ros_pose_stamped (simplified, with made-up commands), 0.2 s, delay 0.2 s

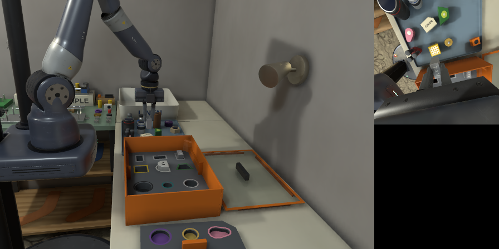R 374 176 152, 0 0 -100, 100 2 0, 19. Base. Camera 269 -869 533, 23 90 -36, 97 -22 7
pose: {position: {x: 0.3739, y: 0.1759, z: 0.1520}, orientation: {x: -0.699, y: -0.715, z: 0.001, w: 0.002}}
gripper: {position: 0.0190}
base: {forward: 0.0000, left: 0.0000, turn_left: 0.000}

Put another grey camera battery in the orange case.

pose: {position: {x: 0.3427, y: 0.0908, z: 0.1506}, orientation: {x: -0.705, y: -0.709, z: 0.001, w: 0.001}}
gripper: {position: 0.0091}
